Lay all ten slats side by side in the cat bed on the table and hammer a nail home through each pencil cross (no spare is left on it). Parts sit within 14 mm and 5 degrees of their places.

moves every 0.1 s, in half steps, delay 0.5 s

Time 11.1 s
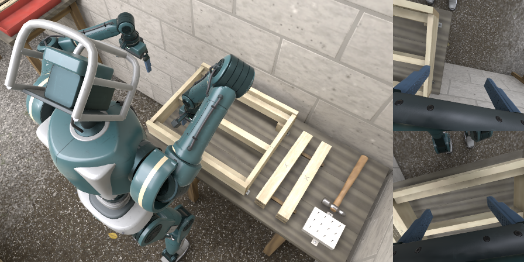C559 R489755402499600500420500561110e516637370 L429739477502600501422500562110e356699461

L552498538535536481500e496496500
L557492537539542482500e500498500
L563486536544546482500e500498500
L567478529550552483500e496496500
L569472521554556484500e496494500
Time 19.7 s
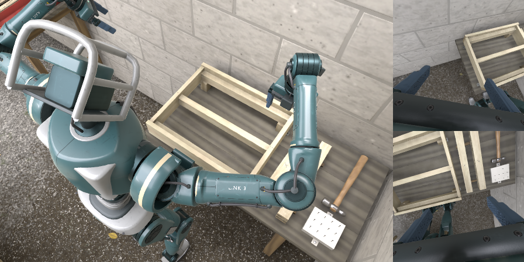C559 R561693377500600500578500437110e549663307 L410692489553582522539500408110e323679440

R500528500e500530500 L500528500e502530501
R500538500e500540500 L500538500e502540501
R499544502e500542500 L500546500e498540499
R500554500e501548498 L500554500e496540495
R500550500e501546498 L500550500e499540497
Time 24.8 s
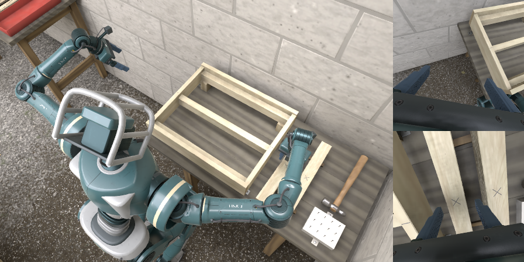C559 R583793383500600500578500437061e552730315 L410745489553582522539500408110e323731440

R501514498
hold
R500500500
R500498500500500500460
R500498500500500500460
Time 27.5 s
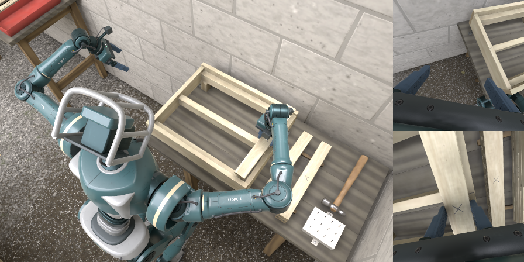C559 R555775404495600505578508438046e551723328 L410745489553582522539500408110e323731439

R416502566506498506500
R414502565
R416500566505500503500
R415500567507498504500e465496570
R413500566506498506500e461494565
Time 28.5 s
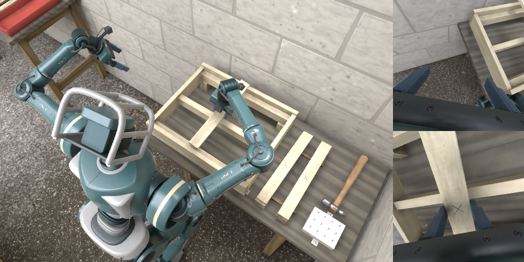C559 R510776440486598514578519441046e539721362 L410745489553582522539500408110e323731440

R427500554504500505500
R456498534
R486500512502500501500
hold
hold
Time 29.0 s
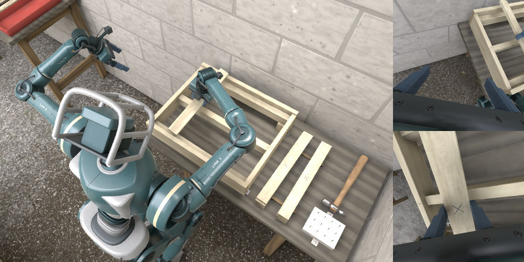C559 R487776457482597518578526443046e525723379 L410745489553582522539500408110e323731440

R492508509502500501500
R485516517502500504500
R482522517
R483522513
R481518507
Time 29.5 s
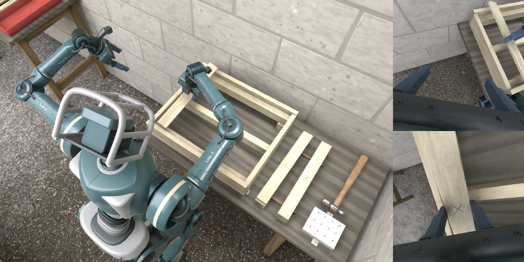C559 R479776463480596520577528443046e520723383 L410745489553582522539500408110e323731440

R482514503
R490516501499500502500
R496520502496500502500
R498522503495500504500
R496522502496500502500
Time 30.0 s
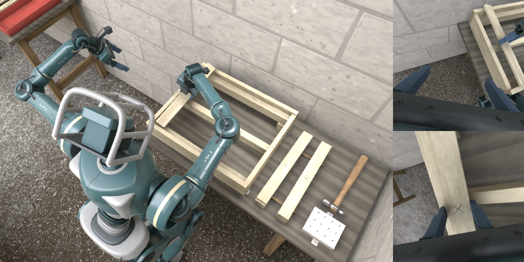C559 R475781467478595521577530444046e517727386 L410745489553582522539500408110e323731440

R496516502
R497510505499500502510
R498504503499500502508
hold
hold
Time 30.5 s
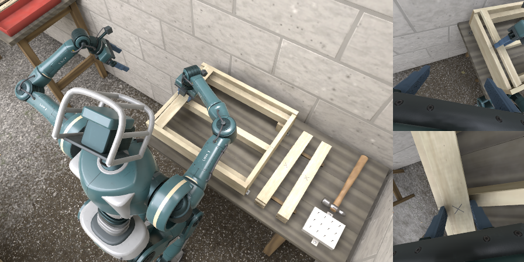C559 R473786467477595519576530443046e515730388 L410745489553582522539500408110e323731440

R503502499501500498506
R504478498499500497500
R513454489498502496506 L500500500
R539452470496502495500
R569472448494500494500
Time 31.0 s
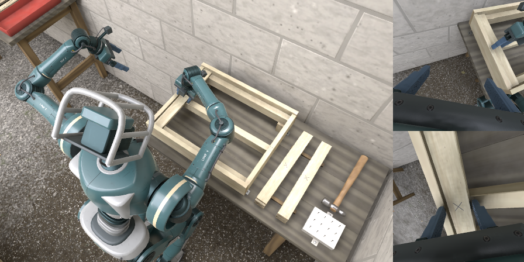C559 R472787468476595518576530443054e513731389 L410745489553582522539500408110e323731440

R585490437496500495500
R588498432496500495500
R589500430496500495500
R589500430494500494500
R588500432494500494500
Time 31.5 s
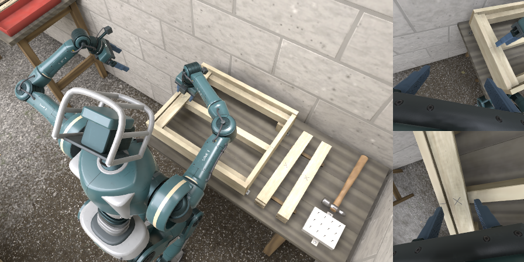C559 R478780464479596516577527441062e520725384 L410745489553582522539500408110e323731440

R588500432496500495500
R587502434496502495500
R590502433494502494500e537494431
R590500433494500494500e532492433
R588500432496500495500e529498429
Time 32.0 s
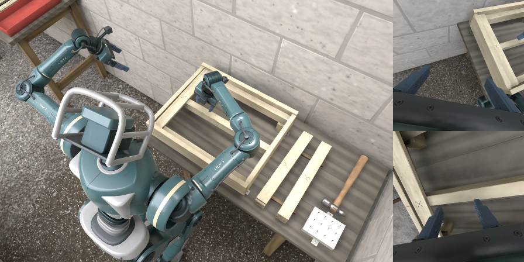C559 R501779446484598513578521441062e537724366 L410745489553582522539500408110e323731440

R588500432496500495500e525500428
R588500432494500494500
R588500432494500494500
R588500432496502495500
R588500432496502495500
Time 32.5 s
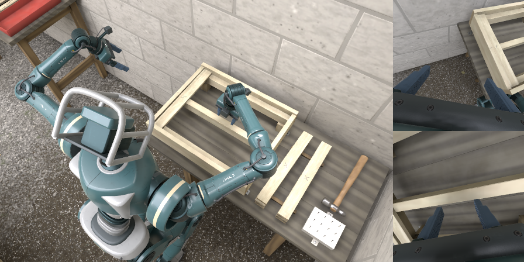C559 R525779428488599509578515439062e547723347 L410745489553582522539500408110e323731439

R590500433496500495500
R590502433494500494500
R590502433495502492500
R588500432495502492500e500496458
R585504433496500495500
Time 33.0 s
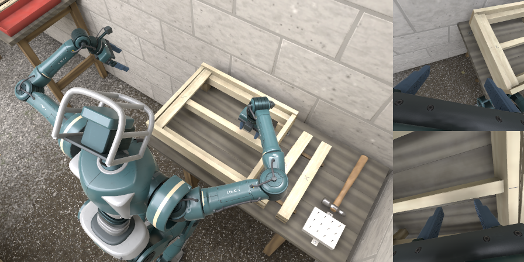C559 R548779409493600506578509438062e551724329 L410745489553582522539500408110e323731440

R575528442498500496500
R559556456498500496500
R533572476
R512570491
R500544500
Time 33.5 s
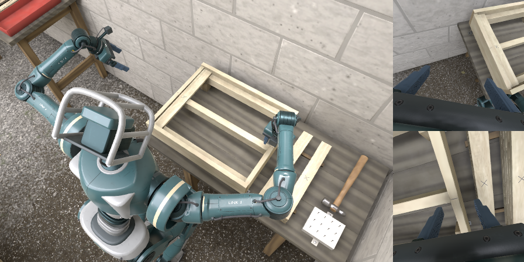C559 R572779391498600502578503438062e552725317 L410745489553582522539500408110e323731440

R499516502
hold
hold
hold
hold
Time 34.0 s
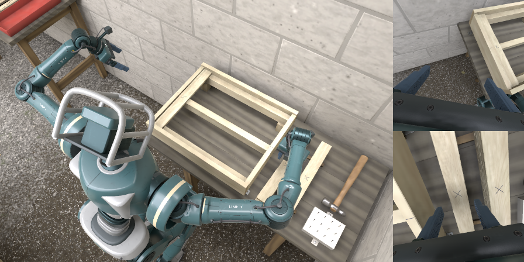C559 R582794383499600500578501438062e552730314 L410745489553582522539500408110e323731440

R499498502
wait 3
R506518506500500500497
R509536512
R508542510
R503538502
R500530500
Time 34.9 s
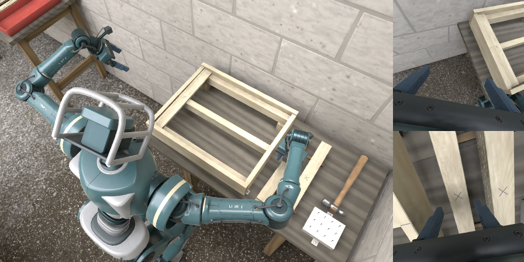C559 R582795383500600501578501438062e552730315 L410745489553582522539500408110e323731440

R500522500
R500514500
hold
hold
R500498500500500500460
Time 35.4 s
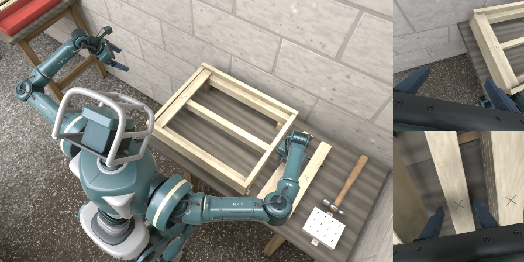C559 R583803385499600500578501438059e552734318 L410745489553582522539500408110e323731440

R500498500500500500460
R500500500500500500460
R500500500500500500460
R500496500500500500490
R500478500500500500490
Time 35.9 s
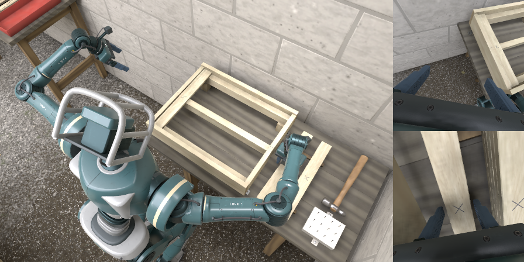C559 R583806385500600501578501438059e552734318 L410745489553582522539500408110e323731440

R499452502500500500490
R499422502
R496402502e497460493
R489394507
R475400518
